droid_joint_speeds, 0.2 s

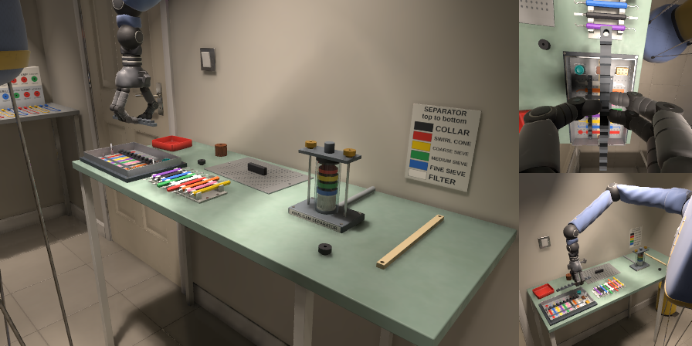R joints 92 26 -114 99 -67 0 20, 734 -88 1012, -3 2 -100, -79 61 3, 8, tips 0 -17 158, 15 13 160, -15 14 160. Torso joints 932. Base. Camera -481 -652 1267, 94 12 -32, 13 -99 0

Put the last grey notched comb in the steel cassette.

[-0.28, -0.33, -0.02, -0.45, 0.13, -0.09, -0.09, 1.00, 0.000, 0.000, 0.000, 0.000, 0.000, 0.000, 0.000, 0.000, 0.000, 0.000, 0.000, 0.000, 0.00]
